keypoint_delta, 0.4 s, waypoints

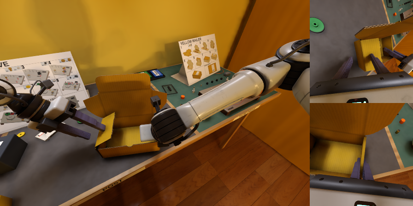R 9 425 288, -7 87 50, 99 0 14, 9. L -229 370 265, 51 84 19, 84 -53 9, 70. Base. Camera 456, 0 65 76, 100 0 0

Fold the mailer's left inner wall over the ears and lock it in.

R501507500504500500495500499 L531519499482509511506491517 B500500500
